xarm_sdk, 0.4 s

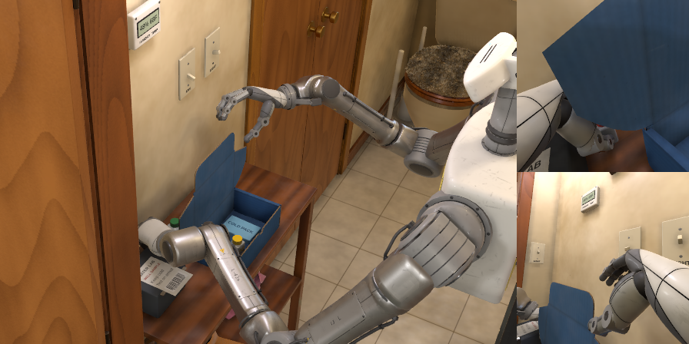R 676 -132 269, 19 83 -53, 70 26 66, 68, tips 12 9 134, 25 93 135, 7 93 135, -12 93 131. L 742 114 40, 18 -38 -91, -95 17 -26, 34, tips 14 -26 134, 25 -76 135, 6 -76 135, -11 -76 131. Base. Camera -70 1306 1426, 33 -71 -62, -88 -46 5
right.set_servo_cartesian([676.3, -132.5, 269.1, 128.6, -32.2, 144.0])
right.set_gripper_position(557)
right.move_thumb(11.7, 8.7, 134.1)
right.move_index(24.6, 93.1, 135.3)
right.move_middle(6.8, 92.8, 135.3)
right.move_ring(-11.7, 93.3, 130.9)
left.set_servo_cartesian([742.5, 114.0, 40.3, -164.2, -19.6, -105.7])
left.set_gripper_position(278)
left.move_thumb(14.5, -25.6, 133.9)
left.move_index(24.8, -75.8, 135.4)
left.move_middle(6.3, -75.6, 135.4)
left.move_ring(-11.1, -76.0, 131.4)
base.move(0.0, 0.0, 0.0)

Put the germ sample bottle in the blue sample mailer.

right.set_servo_cartesian([676.2, -132.4, 269.1, 128.6, -32.2, 144.0])
right.set_gripper_position(558)
right.move_thumb(11.6, 9.1, 134.0)
right.move_middle(6.8, 92.9, 135.3)
right.move_ring(-11.6, 92.8, 130.9)
left.set_servo_cartesian([742.6, 113.8, 40.2, -164.2, -19.6, -105.7])
left.set_gripper_position(107)
left.move_thumb(14.8, -36.6, 132.1)
left.move_index(23.9, -68.8, 134.6)
left.move_middle(6.3, -71.7, 134.4)
left.move_ring(-11.1, -69.7, 131.4)
base.move(0.1, -0.1, 0.0)
